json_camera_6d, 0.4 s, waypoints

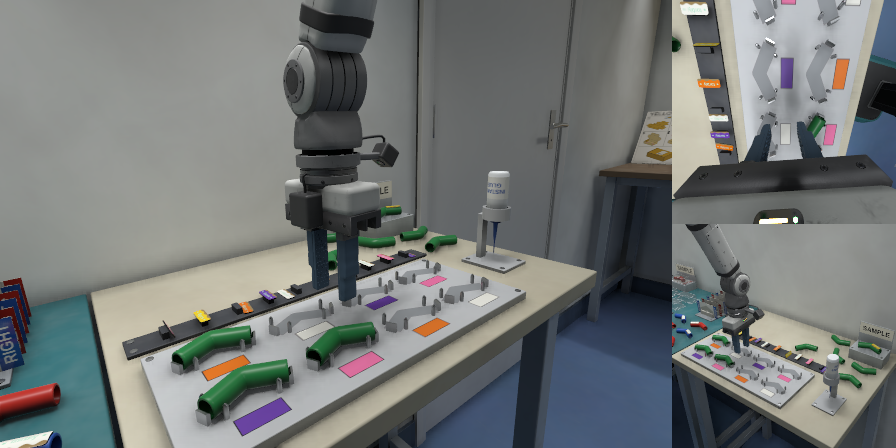R -3 70 432, 4 97 25, 68 16 -72, 36. Camera 235, -4 -97 -25
{"arm": {"position": [-0.003, 0.070, 0.432], "rotation": [0.734, -0.195, 0.650, 0.678, 0.157, -0.718], "gripper": 0.036}}

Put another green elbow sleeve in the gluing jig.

{"arm": {"position": [-0.008, 0.032, 0.581], "rotation": [0.493, -0.237, 0.837, 0.869, 0.088, -0.487], "gripper": 0.036}}
